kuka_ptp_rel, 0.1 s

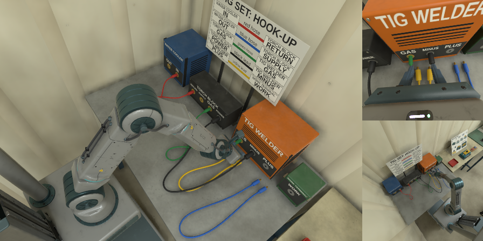R joints 20 27 -5 119 -48 -17 -142, 613 -202 972, 71 -11 -69, -16 -99 0, 46. Torso joints 529. Base. Camera 80 -389 1852, 41 41 -81, 75 -66 5

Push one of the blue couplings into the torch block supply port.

PTP_REL {A1 3.99, A2 0.80, A3 1.02, A4 -1.46, A5 -5.47, A6 -0.81, A7 3.40}
